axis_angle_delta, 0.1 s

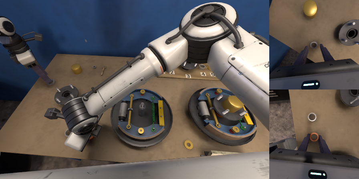R 284 165 15, 10 23 -97, 92 -40 0, 39. L 583 424 53, 1 0 -100, -81 -59 -1, 54. Base. Head -4 54. Camera 143 -5 508, 58 -4 -81, -7 -100 0

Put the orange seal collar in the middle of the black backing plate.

right position: 0.1 -0.5 2.2; rotation: 0.14 0.98 0.12 0.1; gripper: 2.9
left position: 0.0 0.0 0.0
base: 0.0 0.0 0.0
